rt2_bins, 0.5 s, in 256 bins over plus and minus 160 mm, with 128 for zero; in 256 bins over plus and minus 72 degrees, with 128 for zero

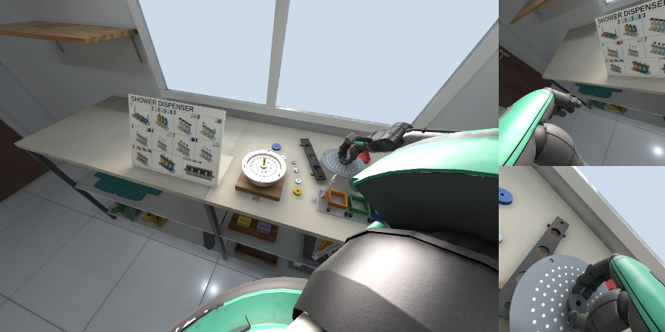R 283 -625 98, 3 -1 -100, 83 -56 3, 21, tips 15 29 124, 24 64 125, 6 65 126, -10 43 56, -22 42 51. L 380 196 391, 0 0 -100, -100 0 0, 96, tips 15 12 123, 21 -106 124, 4 -106 125, -13 -107 122, -28 -104 102. Base. Head -32 45. Camera 82 -43 555, 58 -37 -72, -53 -85 2

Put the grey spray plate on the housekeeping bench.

0 88 95 83 129 128 100 238 128 128 128 128 128 128 128 128 128 128 128 128 128 128 128 128 128 128 128 128 128 0 128 128 128 128 128 128 128 128 128 128 128 128 128 128 128 128 128 128 128 128
